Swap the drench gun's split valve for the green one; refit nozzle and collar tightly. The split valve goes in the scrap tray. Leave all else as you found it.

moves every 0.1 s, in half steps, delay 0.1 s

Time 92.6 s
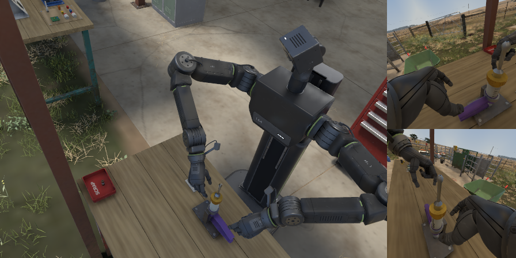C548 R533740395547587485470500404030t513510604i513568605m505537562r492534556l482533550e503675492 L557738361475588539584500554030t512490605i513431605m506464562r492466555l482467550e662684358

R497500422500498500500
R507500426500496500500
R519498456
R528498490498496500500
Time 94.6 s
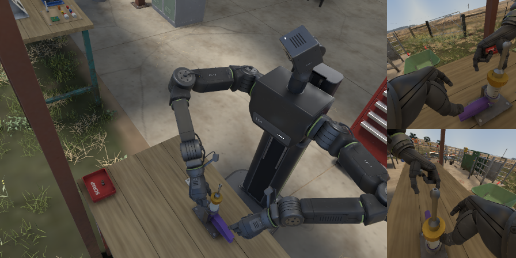C548 R535740382548587492484500401029t510510605i512568605m505537562r492534556l482533550e504686481 L557738361475588539584500554030t512490605i513431605m506464562r492466555l482467550e662683358

R538500524500496500500t505500500
R528498522500496500500t506501500
R518498516t506502500
Rt505502500
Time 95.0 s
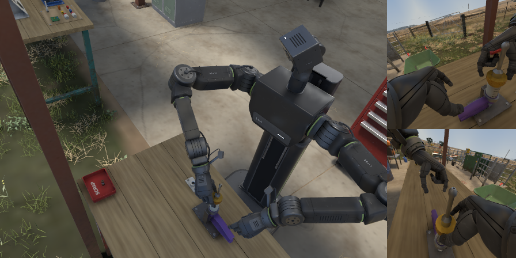C548 R540740385548587493486500401030t513509604i512568605m505537562r492534556l482533550e504683482 L557738361475588539584500554030t512490605i513431605m506464562r492466555l482467550e662683358

Rt501501500
Rt498500500
hold
hold
Rt499503500i500497500
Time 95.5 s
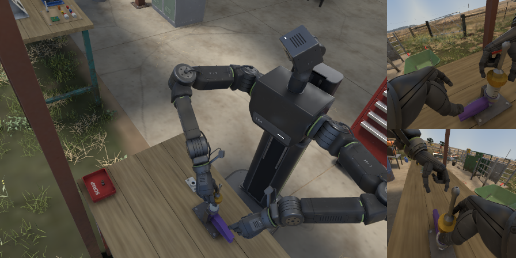C548 R540740386548587493487500401029t512510604i512568605m505537562r492534556l482533550e504683482 L557738361475588539584500554030t512490605i513431605m506464562r492466555l482467550e662683358

R500500502500498500500t500505500i500495500
Rt500505500i500495500
R500500504500500500500t500499500i500495500
Rt501508499i501492499
R502498504500504500500t502524495i503477494m500500498r500500498l500500499
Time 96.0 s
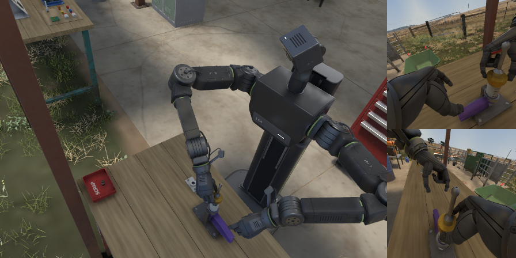C548 R540740386549587494487500401026t513512604i512564606m505537562r492534556l482533550e504683482 L557738361475588539584500554030t512490605i513431605m506464562r492466555l482467550e662683358

R502498504500518500500t503537487i505465486m500500497l500500498
R502498504500532500500t504540485i506462483r500500497l501500498
R502498506500544500500t505541484i506461482m500500497l501500498e536408484
R502500508500550500500r500500498l501500498e524436492
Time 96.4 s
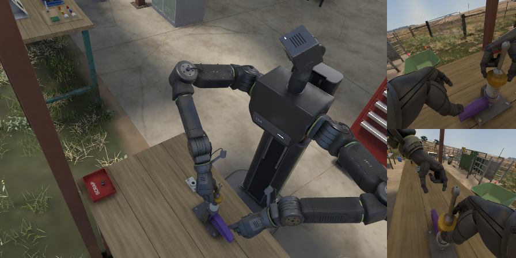C548 R540740386548587489477500403022t511515604i513563605m506537559r492534553l482533548e505679482 L557738361475589539584500554030t512490605i513431605m506464562r492466555l482467550e662683358

R502500508500552500500t506541483m500500497r500500498l500500498e504484502
R502500508500554500500t506540483r500500498l500500498
R500498506498556500500
R500498506496558500500t507538484m500500498r500500498l500500498
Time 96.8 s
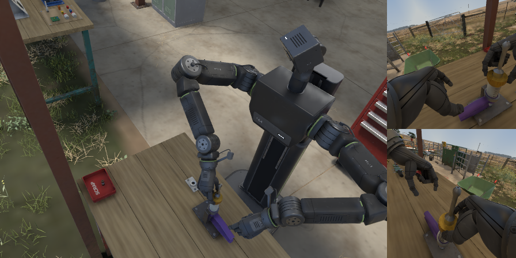C548 R541740387543588478453501412021t510516604i513564605m506537556r492534551l482533545e507672482 L557738361475588539584500554030t512490605i513431605m506464562r492466555l482467550e662683358

R500498504496558500500
R500498504498558500500
R500498504498558500500t510538485m500501498r499501498l500501499
R500500506498558500500
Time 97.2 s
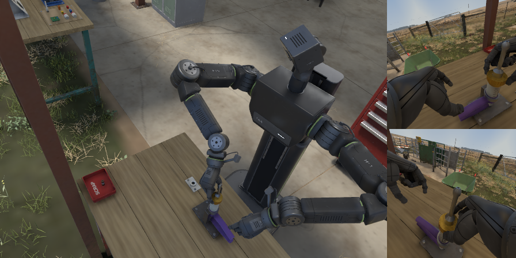C548 R541740386535587466430500429021t507516604i514564605m506537554r492534549l482533544e506677481 L557738361475588539584500554030t512490605i513431605m506464562r492466555l482467550e662683358

R500500506498558500500e523494458
R504502502500556500500t512538484r500501499l500501500
R504500500500542500500
Rt514539484r500501499
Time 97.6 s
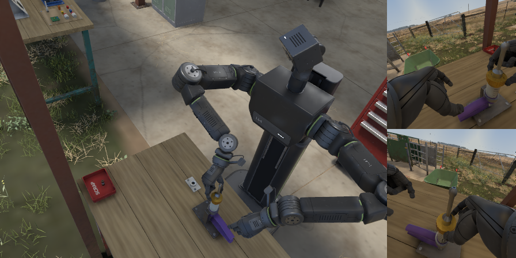C548 R540740388523587457411500454020t506517603i512561605m506538553r492535547l482535543e509676475 L557738362475589539584500554030t512490605i513431605m506464562r492466555l482467550e661683358

hold
hold
Rt516538483i507464483r500501500
R506502494
Rt514530490i505472489
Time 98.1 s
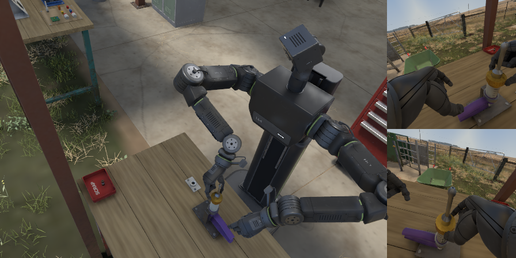C548 R540740388521587455409500458019t506517603i512561605m506538553r492536547l482535543e510676473 L557738362475589539584500554030t512490605i513431605m506464562r492466555l482467550e662683358

R506502494500502502500t505511499i502490498
R506502494500504500500t500499500i501500500r500499500
Rt500499500i500501500
Rt501499500i500501500
Rt502499500i500501500
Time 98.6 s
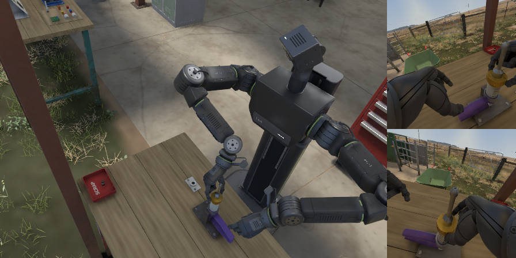C548 R540740387520587455409500459025t503513603i512564605m506538553r492535547l482535543e510676472 L557738361475588539584500554030t512490605i513431605m506464562r492466555l482467550e662683358

Rt504495500i501505500m500500501r500500501l500499501
Rt507490500i501511500m500499505r500499503l500499503
R500498504t508486501i501517500m500498506
R498488508t505488501i500514500m500499506r500499506l501498503 L502490500
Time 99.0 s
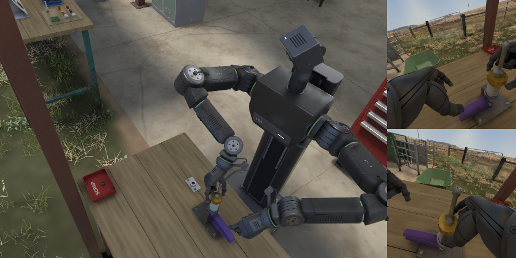C548 R541740386520587455408500460035t509507603i513572605m506537556r492535549l482534545e511676472 L557738361475588539584500554030t512490605i513431605m506464562r492466555l482467550e662683358

R494476516t502493501i500506500m500500505l501499504 L506480496
R490460524500498500500t501498500e494470530 L508468490
R484450536i500498500r500500502 L512460486
R475446556i500499500l500500501 L514454484
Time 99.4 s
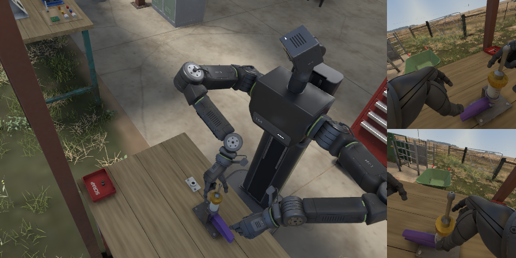C548 R539736389520587455409500459048t513498604i513581605m506536562r492534555l482533549e510673476 L558734359475588539584500554030t512490605i513431605m506464562r492466555l482467550e663683358

R465448578 L514450484
R455454599 L514450482500500500500
R451460607 L514450484
R455468601 L512456486
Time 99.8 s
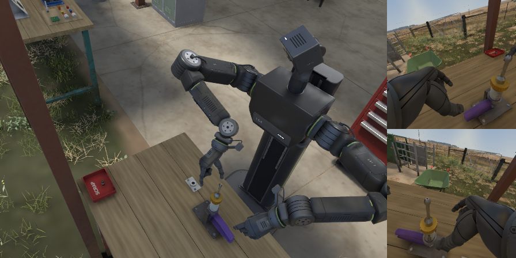C548 R534728402520587455409500459048t513498604i513581605m506536562r492534555l482533550e505669491 L560727356475588539584500554030t512490605i513431605m506464562r492466555l482467550e666682359

R463474584e483492602 L512462488
R477484556
hold
hold
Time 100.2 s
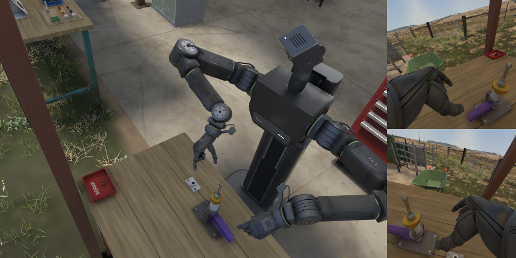C548 R529725412520587455409500459048t513498604i513581605m506536562r492534555l482533550e504668504 L561722355475588539584500554030t512490605i513431605m506464562r492466555l482467550e667682359

hold
hold
hold
hold
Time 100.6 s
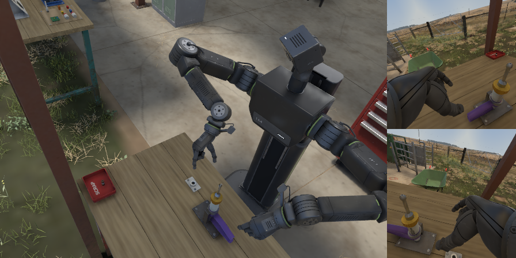C548 R529725413520587455409500459048t513498604i513581605m506536562r492534555l482533550e504668505 L561722354475588539584500554030t512490605i513431605m506464562r492466555l482467550e667682359

hold
hold
R500498502 L500498502
hold
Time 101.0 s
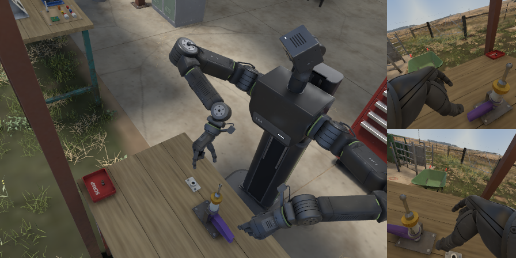C548 R529725413520587455409500459048t513498604i513581605m506536562r492534555l482533550e504668505 L562722354475588539584500554030t512490605i513431605m506464562r492466555l482467550e667682359

hold
hold
hold
hold
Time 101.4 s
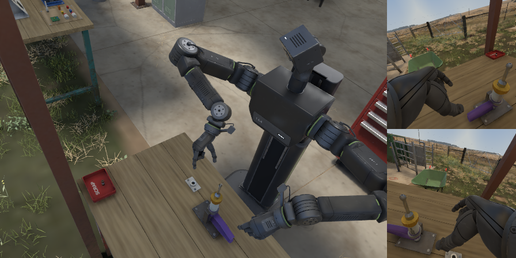C548 R529725413520587456409500459048t513498604i513581605m506536562r492534555l482533550e504668505 L561722354475588539584500554030t512490605i513431605m506464562r492466555l482467550e667682359

done
